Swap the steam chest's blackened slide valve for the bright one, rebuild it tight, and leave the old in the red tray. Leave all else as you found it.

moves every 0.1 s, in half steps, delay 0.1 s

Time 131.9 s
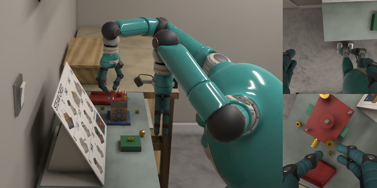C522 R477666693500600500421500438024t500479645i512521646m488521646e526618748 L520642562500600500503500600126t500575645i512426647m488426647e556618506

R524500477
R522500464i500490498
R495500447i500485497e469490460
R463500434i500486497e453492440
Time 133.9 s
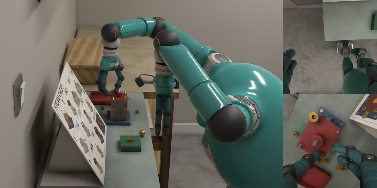C522 R476666682501600500422501438032t500471647i512518646m488521646e521617741 L521642561500600500503500600126t500575645i512426647m488426647e557618506

R501502553t500513497
R537500561t500511497i500501500
R544498535t500502499
R530498498t500498501
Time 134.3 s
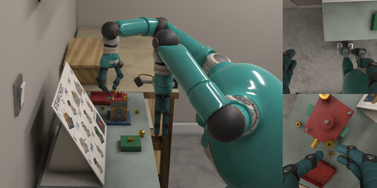C522 R477666693500600500422500438023t500480645i512520646m488521646e526618748 L520642562500600500503500600126t500575645i512426647m488426647e556618506

R522502476i500494499
R522502464i500489498e492490486
R496500445i500485497e470492463
R463500434i500486497e451494439
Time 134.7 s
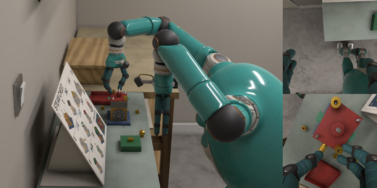C522 R481666690500600500421500438029t500478646i512529648m488521646e527617749 L520642561500600500503500600126t500575645i512426647m488426647e556618506

R460502460i500496499
R470500502i500502501
R472500526
R474502536t500509498i500503501
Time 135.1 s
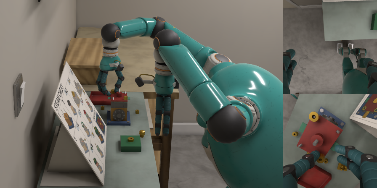C522 R476666682501600500422501438032t500470647i512518646m488521646e521616741 L521642561500600500503500600126t500575645i512426647m488426647e556618506

R502502551t500513497
R538500559t500511497
R544498535t500503499
R530498498t500498501
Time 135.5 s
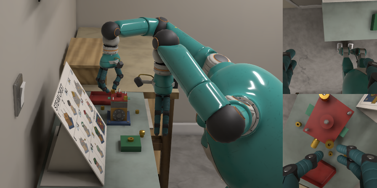C522 R477666693500600500422500438023t500480645i512520647m488521646e526618748 L520642561500600500503500600126t500575645i512426647m488426647e556618506

R524500477
R521502466i500489498
R494500449i500485497e467490460
R462500436i500486496
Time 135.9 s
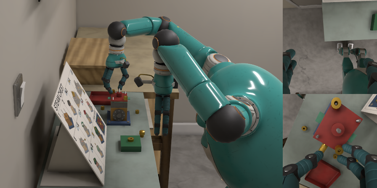C522 R481666690500600500421500438029t500479646i512529648m488521646e527617749 L520642561500600500503500600126t500575645i512426647m488426647e556618506

R458502459i500496499
R470502500i500502500
R473500524t500506498i500504501
R473502533t500510498i500503501
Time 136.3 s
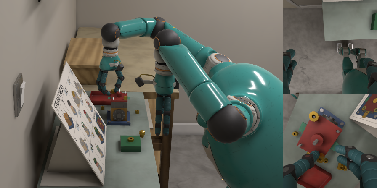C522 R476666682501600500422501438032t500470647i512518646m488521646e521616741 L521642561500600500503500600126t500575645i512426647m488426647e556618506

R494504533t500513497
R523502524t500512497
R531498506t500504499
R523498487t500499500
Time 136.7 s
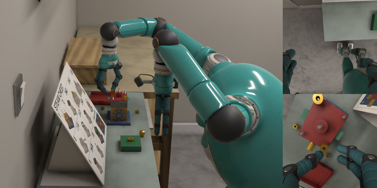C522 R475666689500600500422500438024t500480645i512521647m488521646e524617745 L520642562500600500503500600126t500575645i512426647m488426647e556618506

R509500487t500497501
R501500494t500497501
hold
hold
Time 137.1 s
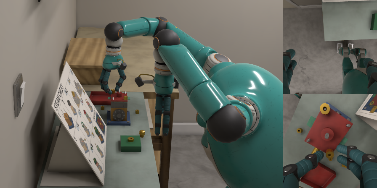C522 R478666687500600500422500438025t500479645i512521647m488521646e524617745 L520642562500600500503500600126t500575645i512426647m488426647e556618506

R490500519
R483498539
R499498540
R516500529
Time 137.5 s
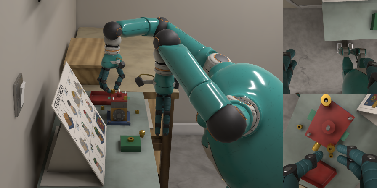C522 R477666691500600500422500438026t500478645i512521647m488521646e525618747 L521642561500600500503500600126t500575645i512426647m488426647e556618506

R522500505e516494513
R521500486e506490501
R523500474i500494499
R524500465i500491498
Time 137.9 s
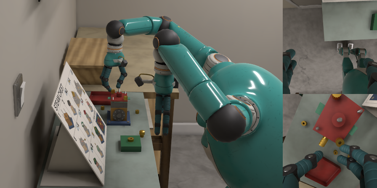C522 R479665694499600500421499439029t500478645i512528648m488521646e528617750 L520642562500600500503500600126t500575645i512426647m488426647e556618506

R496500445i500486497
R465502435i500486497
R460502460i500496499
R470502500i500501500
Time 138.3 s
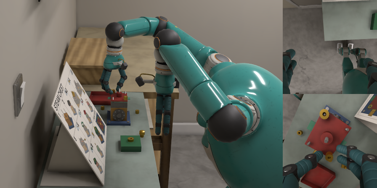C522 R478665684500600500422500438025t500478646i512519646m488521646e522616743 L521642562500600500503500600126t500575645i512426647m488426647e556618506

R473500524t500506499i500503501
R475502539t500510498i500503501
R503502554t500514497
R538500559t500511497e550496554
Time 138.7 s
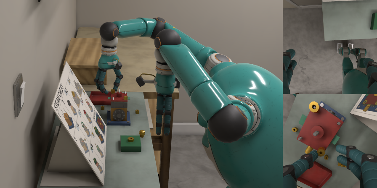C522 R474665687500600500421500438032t500472647i512520646m488521646e522617742 L521642562499600500503500600126t500575645i512426647m488426647e556618506

R543498535t500502499
R529498497t500498501
R524502477t500497501i500493498
R521502466i500489498
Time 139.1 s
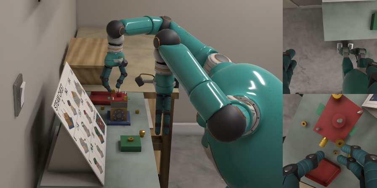C522 R479665694499600500421499439028t500480645i512530648m488521646e528617750 L520642562500600500503500600126t500575645i512426647m488426647e556618506

R494500449i500485497
R462500436t500499500i500487497
R460502460i500496499
R470502500i500502500
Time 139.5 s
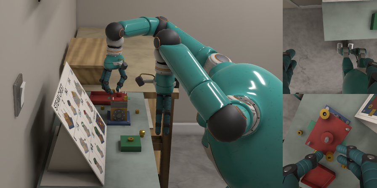C522 R478665684500600500422500438025t500478645i512519646m488521646e522616743 L521642562500600500503500600126t500575645i512426647m488426647e556618506

R473502524t500506499i500504501
R475502539t500510498i500503501
R502504556t500513497e530498537
R537502561t500512497
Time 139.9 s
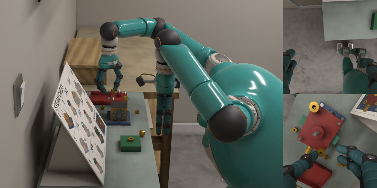C522 R474665687500600500421500438032t500472647i512520646m488521646e522617742 L521642562500600500503500600126t500575645i512426647m488426647e556618506

R544498533t500502500
R529498497t500498501
R524500477i500494499
R521502466i500489498
